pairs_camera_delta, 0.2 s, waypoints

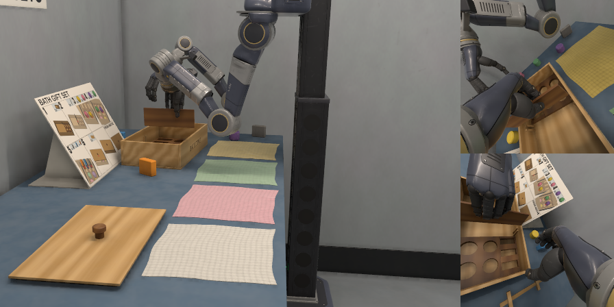R -273 -225 1938, -3 97 22, -75 13 -65, 64, tips 15 7 124, 21 86 126, 4 87 125, -12 87 121, -28 89 109. L -195 -151 1799, -2 94 34, -21 32 -92, 0, tips 16 -37 124, 21 -52 126, 5 -53 125, -12 -53 121, -28 -52 109. Base. Camera 475, 2 -97 -26

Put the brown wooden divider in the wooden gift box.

R: position x=-1 y=+3 z=+4 rotation rx=+1.9 ry=+2.1 rz=+0.3 thumb thumb_x=+0 thumb_y=+0 thumb_z=+0 index index_x=+0 index_y=+0 index_z=+0 middle middle_x=+0 middle_y=+0 middle_z=+0 little little_x=+0 little_y=+1 little_z=+0 | L: position x=+0 y=+5 z=+1 rotation rx=-1.7 ry=-0.2 rz=+0.2 grip=+1 thumb thumb_x=+2 thumb_y=-28 thumb_z=-12 index index_x=-2 index_y=+19 index_z=-9 middle middle_x=+0 middle_y=+5 middle_z=-2 ring ring_x=+0 ring_y=+1 ring_z=-1 little little_x=+0 little_y=+1 little_z=+0
